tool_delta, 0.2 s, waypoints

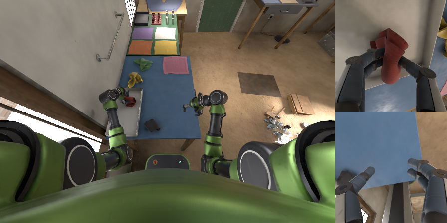R 159 684 344, -14 99 4, 96 14 -25, 66, tips 0 -42 145, 12 41 147, -12 41 146. L -322 749 495, 6 97 25, 23 -25 94, 17, tips 0 16 144, 12 -17 146, -12 -18 146. Base. Head 0 63. Camera 1575, 0 89 45, 100 0 0

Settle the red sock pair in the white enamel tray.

R500500500500500500499t500500500i500499500m500499500 L499483499484501496485t500498499i500502499m500502500 E501500
